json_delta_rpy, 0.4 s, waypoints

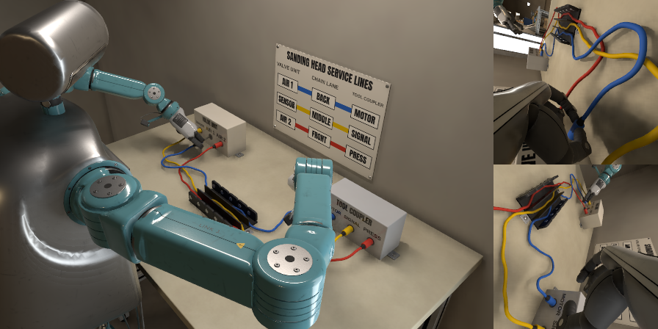R 522 -284 141, 50 -13 -85, 25 97 0, 21, tips 16 22 106, 17 71 108, 6 44 74. L 572 269 28, 53 0 -85, 0 100 0, 4, tips 19 -33 107, 20 -58 109, 6 -45 62. Base. Camera -93 -777 774, 53 64 -56, 77 -64 0

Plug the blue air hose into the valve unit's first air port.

{"right": {"position": {"x": -0.2, "y": 0.0, "z": 0.2}, "grip": 0.22, "thumb": {"thumb_x": 0.1, "thumb_y": -0.1, "thumb_z": -0.6}, "index": {"index_x": -0.3, "index_y": -0.4, "index_z": -0.1}, "middle": {"middle_x": 0.0, "middle_y": 0.2, "middle_z": -0.5}}, "left": {"position": {"x": 1.3, "y": 0.8, "z": -1.0}, "rotation": {"roll": 0.2, "pitch": 0.0, "yaw": 0.0}, "grip": 0.00, "thumb": {"thumb_x": 1.2, "thumb_y": -13.4, "thumb_z": -6.8}, "index": {"index_x": 0.6, "index_y": 15.3, "index_z": -9.7}, "middle": {"middle_x": 0.0, "middle_y": 0.0, "middle_z": -0.1}}}
